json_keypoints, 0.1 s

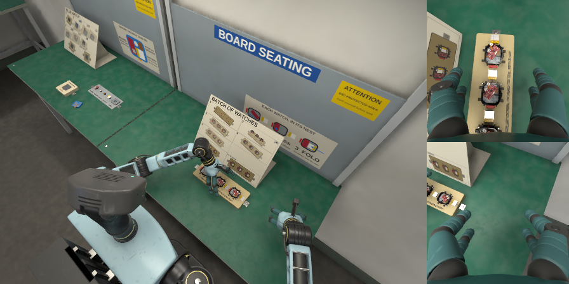R 483 -326 985, 51 25 -82, 43 -90 -1, 87, tips 19 -52 131, 19 52 131, -19 52 131, -19 -52 131. L 477 -21 888, 3 -53 -85, -100 -6 0, 112, tips 19 66 131, 19 -66 131, -19 -66 131, -19 66 131. Base. Camera 63 -309 1891, 46 38 -81, 64 -77 0
{"right": {"points": [421.3, -356.0, 1083.1, 460.1, -277.7, 984.9, 505.9, -374.9, 984.2], "thumb": [18.6, -51.9, 131.3], "index": [18.6, 51.7, 131.2], "middle": [-18.6, 52.1, 131.0], "ring": [-18.6, -51.7, 130.9]}, "left": {"points": [472.8, 42.7, 989.4, 411.0, -24.6, 887.5, 542.5, -17.3, 888.0], "thumb": [18.6, 66.0, 131.2], "index": [18.6, -66.0, 130.8], "middle": [-18.6, -66.0, 131.1], "ring": [-18.6, 65.6, 131.1]}, "base": [0.0, 0.0, 0.000]}

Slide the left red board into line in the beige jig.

{"right": {"points": [421.0, -356.1, 1083.2, 459.9, -277.9, 985.0, 505.6, -375.0, 984.4], "thumb": [18.6, -51.6, 131.2], "index": [18.6, 52.0, 131.1], "middle": [-18.6, 51.7, 131.0], "ring": [-18.6, -51.0, 131.1]}, "left": {"points": [422.7, -5.3, 1013.5, 372.1, -83.9, 913.5, 500.8, -56.1, 913.2], "thumb": [18.6, 65.5, 131.3], "index": [18.6, -66.4, 130.7], "middle": [-18.6, -66.4, 130.9], "ring": [-18.6, 65.9, 131.0]}, "base": [0.0, -0.2, 0.000]}
